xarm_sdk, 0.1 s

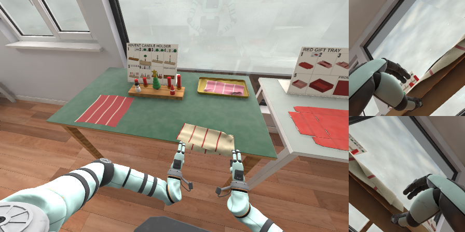R 495 -152 -2, 91 5 -42, 42 2 91, 44, tips 12 11 105, 18 68 105, 3 68 105. L 479 90 -2, 90 5 -42, -42 -2 -91, 44, tips 12 -11 105, 17 -67 105, 3 -68 105. Base. Head 15 38. Camera 153 22 588, 66 21 -72, 26 -97 -4
right.set_servo_cartesian([495.1, -151.7, -2.0, 114.8, -0.3, 92.9])
right.set_gripper_position(465)
right.move_thumb(12.2, 10.9, 104.5)
right.move_index(17.9, 67.7, 105.1)
right.move_middle(3.1, 67.6, 105.4)
left.set_servo_cartesian([478.8, 90.5, -2.3, -115.0, 0.1, -87.0])
left.set_gripper_position(459)
left.move_thumb(12.2, -11.2, 104.7)
left.move_index(17.4, -67.1, 105.4)
left.move_middle(3.4, -67.6, 105.4)
base.move(0.0, 0.0, 0.0)
head.move(15.1, 37.9)

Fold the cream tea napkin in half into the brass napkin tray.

right.set_servo_cartesian([512.6, -151.6, -2.4, 114.9, -0.3, 92.9])
right.move_thumb(12.3, 10.8, 104.5)
right.move_index(17.9, 67.1, 105.2)
left.set_servo_cartesian([495.3, 91.1, -1.6, -115.1, 0.1, -87.0])
left.set_gripper_position(460)
left.move_thumb(12.3, -11.0, 104.7)
left.move_index(17.4, -67.3, 105.4)
base.move(-0.1, 0.0, 0.0)
head.move(15.2, 37.9)
